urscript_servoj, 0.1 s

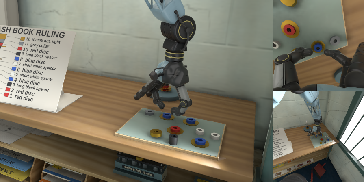R joints 52 60 21 85 -24 41 -105, 655 -458 34, 1 4 -100, 13 99 5, 33, tips 0 -29 158, 30 125 157, 0 27 160, -30 125 157. Torso joints 660. Base. Camera -73 -927 385, 73 61 -32, 65 -76 5
servoj([0.9057, 1.0405, 0.3611, 1.4888, -0.4223, 0.7115, -1.8247])
rq_move(199)
set_thumb([0.000, -0.029, 0.158])
set_index([0.030, 0.125, 0.157])
set_middle([0.000, 0.027, 0.160])
set_ring([-0.030, 0.125, 0.157])
set_torso([0.660])
set_base([0.000, 0.000, 0.0000])

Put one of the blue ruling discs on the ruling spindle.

servoj([0.9021, 1.0576, 0.3553, 1.4840, -0.4271, 0.6972, -1.8226])
rq_move(203)
set_thumb([0.000, -0.027, 0.159])
set_middle([0.000, 0.025, 0.160])
set_base([0.000, 0.000, -0.0001])
